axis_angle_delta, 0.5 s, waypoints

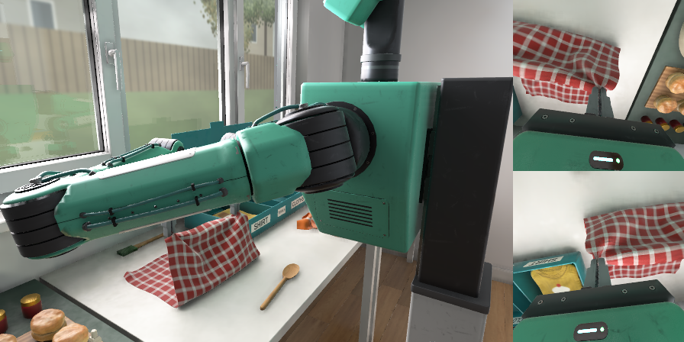R 496 -85 159, 3 0 -100, 0 100 0, 3. L 514 168 173, 3 0 -100, 1 100 0, 3. Base. Camera -148 732 543, 55 -80 -24, -82 -57 0

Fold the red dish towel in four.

right position: 4.8 -0.3 -3.8; rotation: -0.04 1.00 0.01 1.8; gripper: 0.5
left position: 5.1 -0.3 -4.0; rotation: -0.04 1.00 -0.03 1.9; gripper: 0.5
base: 0.0 0.0 0.0
